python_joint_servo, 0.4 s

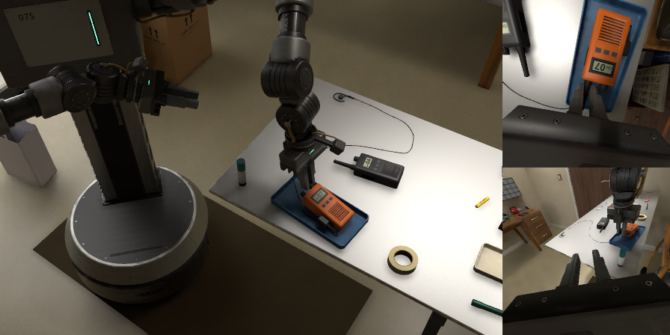R joints 87 -6 -94 114 -18 -38 -84, 339 283 1071, 13 94 -32, 99 -12 7, 24. L joints -53 131 28 95 -54 11 168, 536 511 942, 13 10 -99, 61 -79 0, 11. Torso joints 712. Camera 1303 266 1934, -64 10 -76, 19 98 -4
right.servo_j([1.523, -0.108, -1.644, 1.998, -0.315, -0.664, -1.472])
right.gripper.move(0.024)
left.servo_j([-0.926, 2.291, 0.489, 1.663, -0.940, 0.192, 2.934])
left.gripper.move(0.011)
torso.move(0.712)

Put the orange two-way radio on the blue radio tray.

right.servo_j([1.523, -0.108, -1.645, 1.998, -0.314, -0.664, -1.473])
left.servo_j([-0.985, 2.302, 0.493, 1.608, -0.922, 0.267, 2.910])
left.gripper.move(0.002)
